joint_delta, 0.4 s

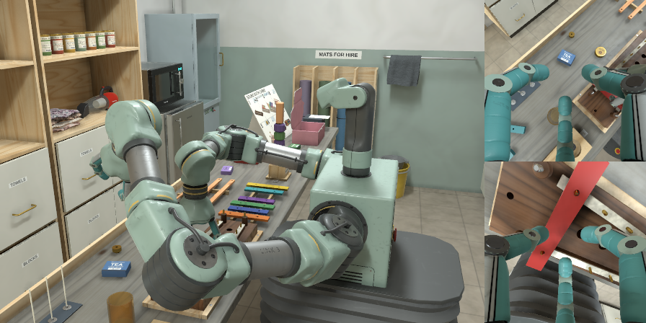R joints 101 -1 -83 98 -118 114 -28, 391 106 96, 2 4 -100, 0 -100 -4, 42, tips 0 -30 147, 25 15 146, -25 15 146. L joints 119 64 -78 106 -94 88 -81, 492 250 326, 53 -53 -67, -38 -85 37, 43, tips 0 30 147, 26 -15 146, -25 -15 147. Torso joints 254. Base. Camera -67 1060 665, 31 -90 -30, -94 -33 -1

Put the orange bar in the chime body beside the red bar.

R517650522621527532462501t500500500i500500500m499500501 L499500500501500499500501t500500500i500499500m500500500 B500500500
